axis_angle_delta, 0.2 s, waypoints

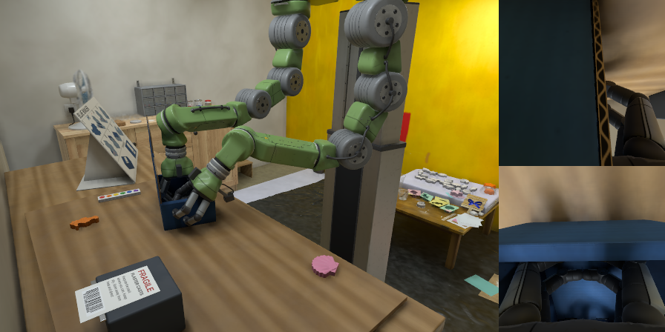R 548 -46 8, 2 0 -100, -99 10 -2, 0, tips 18 -6 126, 18 6 126, -18 7 126, -18 -6 126. L 590 108 41, 71 -5 -71, 9 100 1, 7, tips 18 11 127, 18 -12 126, -18 -11 128, -18 11 126. Base. Camera 719 849 442, -39 -86 -34, -91 42 -2

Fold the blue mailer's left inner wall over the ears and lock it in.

right position: -0.4 -0.2 -1.5; rotation: -0.23 0.97 0.05 1.2; thumb: 0.0 -0.1 0.2; index: 0.0 0.0 0.2; middle: 0.0 -0.1 0.2; ring: 0.0 0.1 0.1
left position: 0.0 -0.1 -0.3; rotation: -0.60 -0.68 -0.43 1.0; gripper: 0.0; thumb: 0.0 -0.7 -0.5; index: 0.0 0.2 -0.1; middle: 0.0 1.3 -0.8; ring: 0.0 -1.1 -0.7
base: 0.0 0.0 0.0
